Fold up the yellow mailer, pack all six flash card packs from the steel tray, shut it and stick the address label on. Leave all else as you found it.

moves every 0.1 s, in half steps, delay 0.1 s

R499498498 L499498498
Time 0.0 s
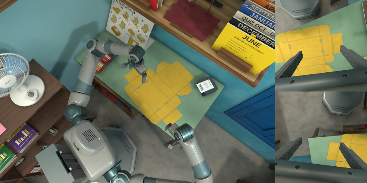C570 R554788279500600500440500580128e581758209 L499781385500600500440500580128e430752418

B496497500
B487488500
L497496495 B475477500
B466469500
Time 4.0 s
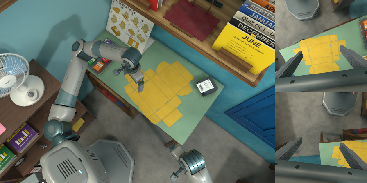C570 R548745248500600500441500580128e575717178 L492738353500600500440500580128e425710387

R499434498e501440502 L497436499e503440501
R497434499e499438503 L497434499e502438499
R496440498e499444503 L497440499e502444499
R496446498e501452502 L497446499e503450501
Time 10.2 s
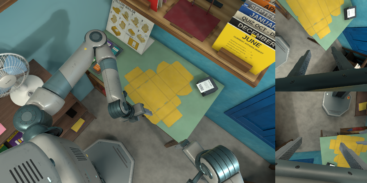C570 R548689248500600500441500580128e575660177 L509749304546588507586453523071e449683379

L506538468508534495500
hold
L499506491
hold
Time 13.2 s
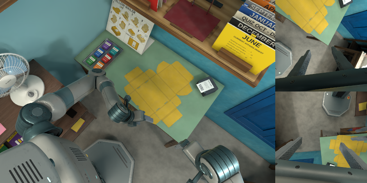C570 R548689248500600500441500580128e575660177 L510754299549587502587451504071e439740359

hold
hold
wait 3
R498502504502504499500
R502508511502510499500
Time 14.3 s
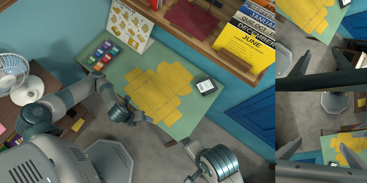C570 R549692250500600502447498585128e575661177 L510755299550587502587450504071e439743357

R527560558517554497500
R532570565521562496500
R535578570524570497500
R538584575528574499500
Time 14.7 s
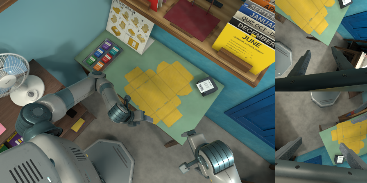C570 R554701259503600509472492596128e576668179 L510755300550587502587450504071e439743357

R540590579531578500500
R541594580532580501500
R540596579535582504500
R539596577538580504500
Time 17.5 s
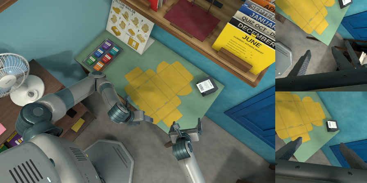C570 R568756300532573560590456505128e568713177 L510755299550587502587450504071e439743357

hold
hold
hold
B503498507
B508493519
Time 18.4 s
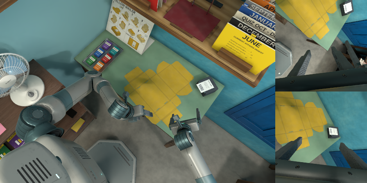C570 R568755315526573563589456514128e579713190 L510754308549587508586450513071e434743358

B530476571
B532476576
B533476577
B533475576
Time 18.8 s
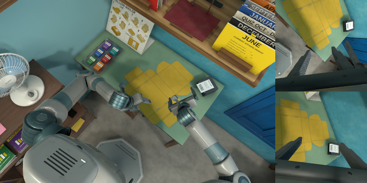C570 R562755345512573567584457533128e599713224 L508755326546587518581450531071e423743359

B531476573
B528478567
B525481558
B520484548
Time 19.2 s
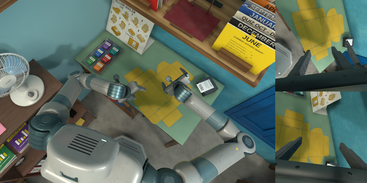C570 R551756372497573568575457549128e612713263 L501755343542587527573451547071e412743357

B515488536
B509492523
B504497510
hold
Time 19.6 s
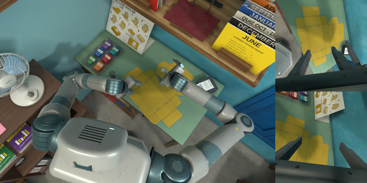C570 R544756384491573568570457556128e615713284 L497755350539587531568450554071e406743355

hold
hold
hold
hold
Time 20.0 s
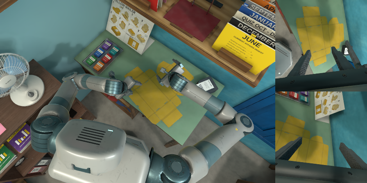C570 R543755384491573568570456556128e615713285 L497754350539587531568450554071e405743355

R498534501500500500460 L500542500e467494500
R497568499500500500460 L497584499e444506486
R497598499500500500460 L496620500
R497610499500500500460 L495634503
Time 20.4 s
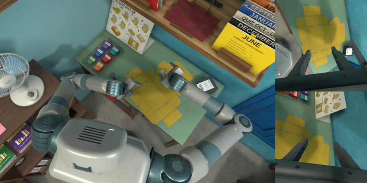C570 R544761384491573568570457556075e615715284 L497762350539587531568451554071e402743355

R497612502502500499460 L498638504
R498614501502500499460 L498640504e446548437
R498614501502500499466 L497640502e454552430
R498616501 L497640502e461550430
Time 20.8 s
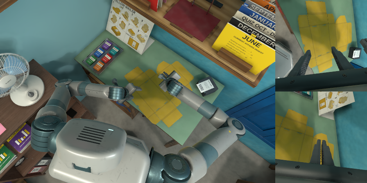C570 R544779385491573568570456556000e612724281 L497783351539587531568451554071e393749347

R498614501 L497640502e468542438
R498614501 L498642504
R498614501 L498642504
R497614502e455572477 L498640504
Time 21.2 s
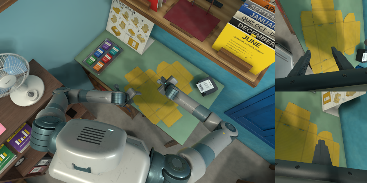C570 R544798386491573568570456556000e607733279 L497806352539587531568451554071e387756337

R495610503e429606450 L498636504
R497606502e402634427 L499630503
R500608500e377644414 L498598501
R503612498e364634420 L497558499
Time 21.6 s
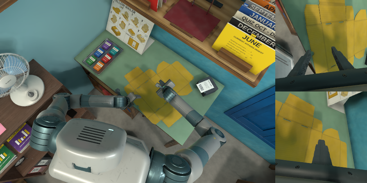C570 R543815387491573568570456557000e598747273 L497827353539587531568451554071e386761330

R505612497e370610436 L497524499502500499500
R504610495e385582456
R502590496e414554476
R501568497e441534490
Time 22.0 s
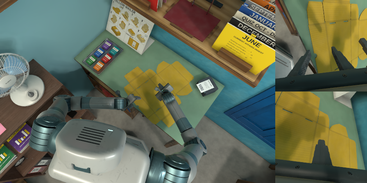C570 R543832387490573568570457557000e579765263 L497832353539587531568450554071e386762328

R502546499e463520497
R499534498
R501522497
hold
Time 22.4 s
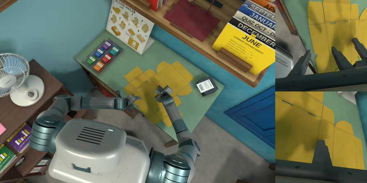C570 R544840387491573568570456556000e571770261 L497832353539587531568450554071e386763328

R499510498
hold
hold
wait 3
L502498499e502510485
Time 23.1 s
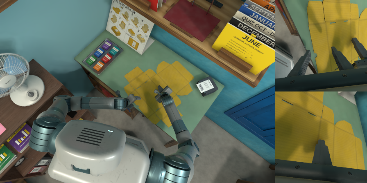C570 R544841387491572569570456556000e570770261 L497832353539587531568450554071e386763328

Le503522463
Le505534440
Le507538429
Le510540423
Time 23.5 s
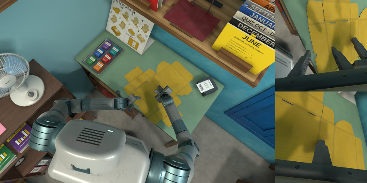C570 R544841387491572569570456556000e570770261 L497832353539587531568450554071e387765324

Le512538426
hold
hold
L498498501
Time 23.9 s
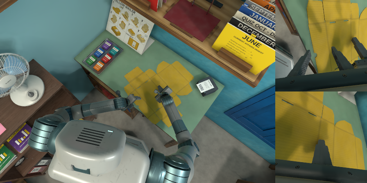C570 R544841387491572569570456556000e570770261 L497832353539587531568450554071e388771313

hold
hold
hold
R498508497 L481508474508500490500
R495510496 L461518449514500482500
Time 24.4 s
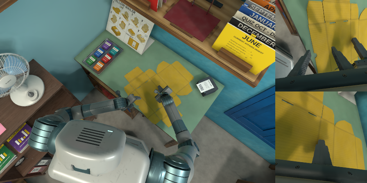C570 R544841387491572569570456556000e570770261 L497832353539587531568450554071e388771311

R487510482501498502500e481512481 L443526425520500476500
R474510469503496505500e472520463 L438526421522500472500
R460510452504496507500e465526444 L454518439518500479500
R453510440505494508500e466526434
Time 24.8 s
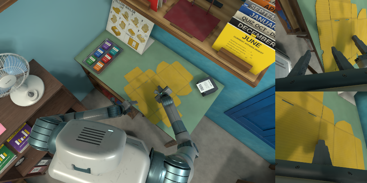C570 R543841386490571570570455555000e569771259 L490836344548579538562439549071e376772298

R450510435507494507500e471522431 L490502485506500494500
R453510437507494507500e475518433
R465512451e485512453
R477510467e491506475
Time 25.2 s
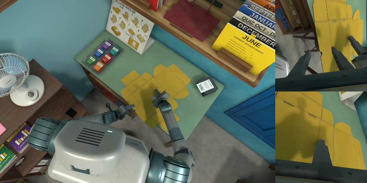C570 R536840378486567573570455555000e564775248 L487837340552574542558433546071e371771291

Re497502492
R491512486
hold
L500498500
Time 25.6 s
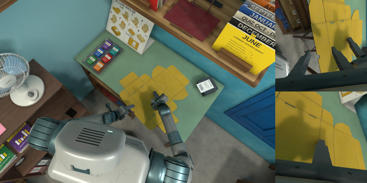C570 R533840375485565574570455555000e562776245 L486837340552574542558433546071e370771291

hold
hold
L500498500
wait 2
L513510509501498497500
L525520517504496495500
L537518524507494493500
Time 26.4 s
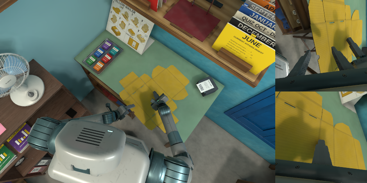C570 R533840375485565574570455555000e562776244 L487837340552574542558433546071e371771291

L539506525508494495500
L536488527512490500500
L530472526514484508500
L526468522515478516500e578530451
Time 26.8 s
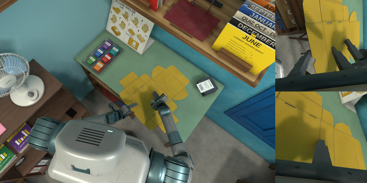C570 R533840375485565574570455555000e562776244 L492839344553571547555430545071e377774289

L523470518516474521460e590532448
L518480514510476524460
L511490510504480526460
L511498510497488525481
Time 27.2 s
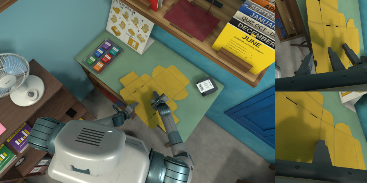C570 R534840375485565574570454555000e563776245 L495835346540572557556432547032e388778282

L507506507489494524500
L507512507483498525500
L510516508480498524500
L511520510478500526500
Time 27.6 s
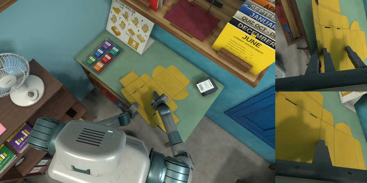C570 R534841375485565574570454555000e562776244 L497836348527578556562441552014e398780283

L514522510478500526500
L514520510480500524500
L512518511481500522493
L510514508485500517493
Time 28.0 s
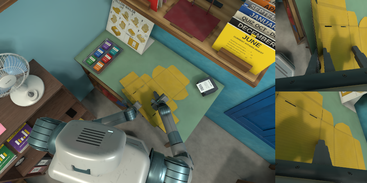C570 R534841375485566574570454555000e562776244 L498839349516587547569456558014e408780289

L501512502489500512500
L501504502493500507495
hold
hold
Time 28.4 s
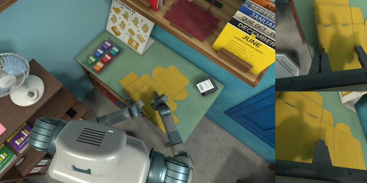C570 R534840375485566574570454555000e562776244 L500841350509590542571464560003e414780293

hold
hold
R496498498497496502500
R502484499497494502540 L498502501500500500500
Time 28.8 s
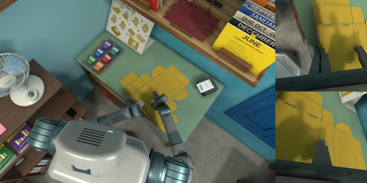C570 R534840375485566574570455555000e562776244 L500841350509591541572466561003e414780293

R510458494498494504540 L497502499502500496500
R516434485500498507540 L499502498506500494500
R519430469503502517525 L500504500510500489500
R534418479510508524500 L496502498510500489500
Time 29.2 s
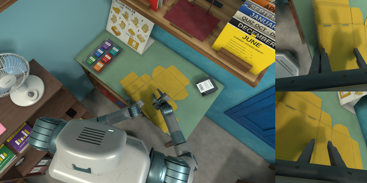C570 R536835374482566573570456556057e567774244 L500841350511590543571463560003e413780292

R540424477515512531500 L496502498510500489500
R543428478518514536500 L496502498508500490500
R544434477519516538500 L496502498508500490500
R544436480521516537500 L495502496508500490500
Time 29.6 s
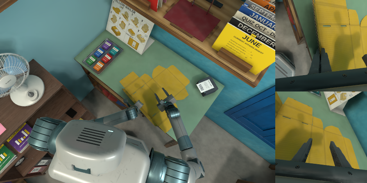C570 R542823370477556579580465549060e575771236 L500841350517586548568455557003e409780290

R533454484514512526500
R518472491510508515500 L496502498502500496500
L496502498
hold
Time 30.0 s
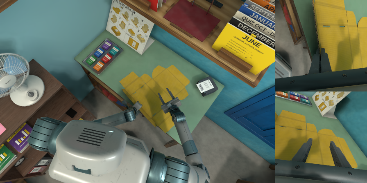C570 R547816368475547585587473541060e579768229 L500841350520584551566450556003e406780288

hold
hold
hold
hold
R497500499
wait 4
R496498498
R494496499500500504500
R494492499499502510500
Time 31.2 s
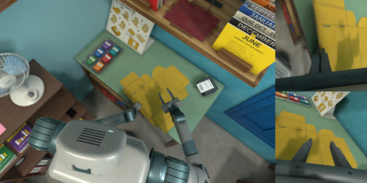C570 R547816368475546585587473540060e579768228 L500841350521583551566450556003e406780288

R493488500498504515500
R493484500498508520500
R491480501498510527500
R489476502498512534500
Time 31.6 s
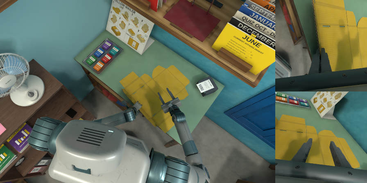C570 R546815368473545585590480539060e579768228 L500841350521583551566450556003e406780288

R489472502497514540500
R488468503497516547500e503498498
R488464503495518553500e503498498
R490458504494518558500e505496497
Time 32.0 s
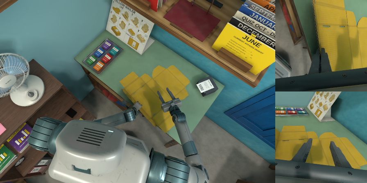C570 R545811368471541587595499532060e578769227 L500841350521583551566450556003e406780288

R493452504494520565500e501498494
R496448505493522571500e500500493
R499444506491524576500
R503440508492524581500
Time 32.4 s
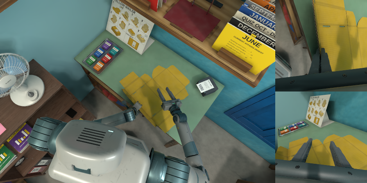C570 R544805369468533589592532522060e579768226 L500841350521583551566450556003e406780288

R506438506491524586500
R513436506491526591500e499498491
R518434505490526596500e499498491
R525432506490528601500e499498491
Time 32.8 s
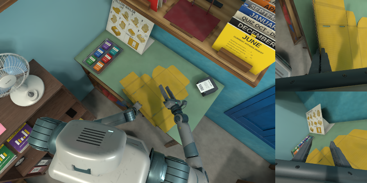C570 R545796370467522592570571508060e578769225 L500841350521583551566450556003e406781288

R532432506488526605500e498500489
R538434504488526609500e498500489
R544438503488526612500e497500488
R550442501488526616500e494500487
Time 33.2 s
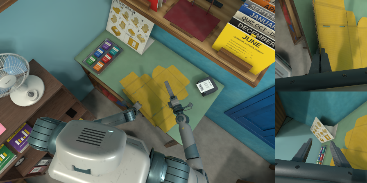C570 R550785371472510595521598496060e578768223 L500841350521583551566450556003e406780288

R557446500487526619500e491502486
R560450498489524621500e490502485
R564456497488524623500
R565464494489522625500
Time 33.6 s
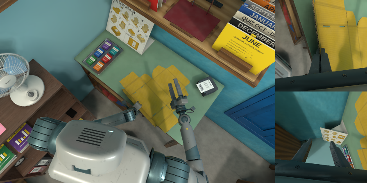C570 R559777371482501598458590491060e578768221 L500841350521583551566450556003e406780288

R566474492490522627500
R565482490491522629500
R562488487491520629500
R557494485491520629500
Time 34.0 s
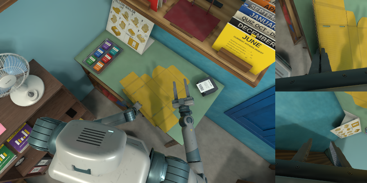C570 R569772370495498600409542496060e576768218 L500841350521583551566450556003e406780288

R553502483491518629500
R548508482491518629500
R542512481493518627500
R533516481492518626500
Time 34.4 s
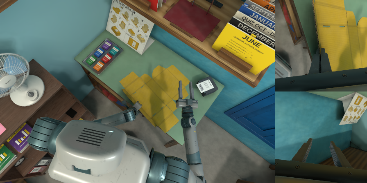C570 R578772368505503600404473506060e575768215 L500841350521583551566450556003e406780288

R526522481491516624500
R520528483490516622500
R516534485489516621500e503496493
R511538488487518619500e505498497
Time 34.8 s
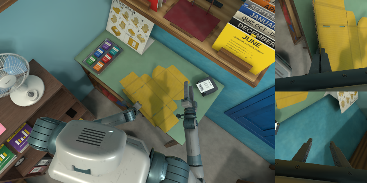C570 R583776365509512599444419515060e575768213 L500841350521583551566450556003e406780288

R507544489484518617500
R501546490483518615500
R495546492480518612500
R486544492480518607500e509498511
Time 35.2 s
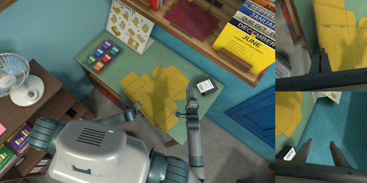C570 R585783363507524597506403524060e575768213 L500841350521583551566450556003e406780288

R480538491480516603500e512496511
R475532490478514597500e514494510
R470526490478514592500e512496511
R466520488479512587500
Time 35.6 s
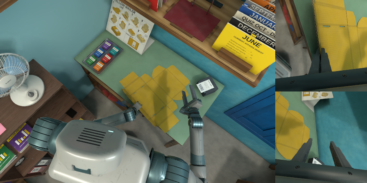C570 R583789362498536593560425530060e577767214 L500841350521583551566450556003e406780288

R465514489480510581500
R463508490481510576500
R463502490480508569500e509496511
R463498490481506564500e511496510
